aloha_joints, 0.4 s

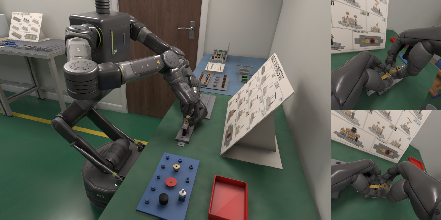R joints 79 55 -81 113 45 -84 82, 511 -268 65, 0 0 -100, 92 -40 0, 10, tips 11 33 124, 24 56 125, 6 61 125, -10 42 56, -22 42 51. L joints 66 -1 -83 60 91 -17 41, 513 -265 34, -31 -82 -47, -93 36 0, 6, tips 15 -32 125, 16 -61 125, 7 -44 65, -10 -42 57, -21 -41 52. Torso joints 254. Base. Camera 628 -962 491, -25 83 -50, 95 30 1
[1.159, -0.024, -1.448, 1.051, 1.594, -0.292, 0.708, 0.06, 0.015, -0.032, 0.125, 0.016, -0.061, 0.125, 0.007, -0.044, 0.065, -0.010, -0.042, 0.057, -0.021, -0.041, 0.052, 1.387, 0.968, -1.413, 1.974, 0.781, -1.473, 1.432, 0.11, 0.011, 0.033, 0.124, 0.024, 0.056, 0.125, 0.006, 0.061, 0.125, -0.010, 0.042, 0.056, -0.022, 0.042, 0.051, 0.254, 0.000, 0.000, 0.000]

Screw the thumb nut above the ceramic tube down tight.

[1.158, -0.025, -1.441, 1.048, 1.604, -0.299, 0.692, 0.00, 0.015, -0.040, 0.123, 0.016, -0.057, 0.124, 0.007, -0.044, 0.065, -0.010, -0.043, 0.057, -0.021, -0.041, 0.052, 1.401, 1.110, -1.423, 1.942, 1.008, -1.057, 0.793, 0.18, 0.012, 0.030, 0.124, 0.024, 0.061, 0.125, 0.007, 0.065, 0.125, -0.011, 0.042, 0.056, -0.021, 0.042, 0.051, 0.254, 0.000, 0.000, 0.000]
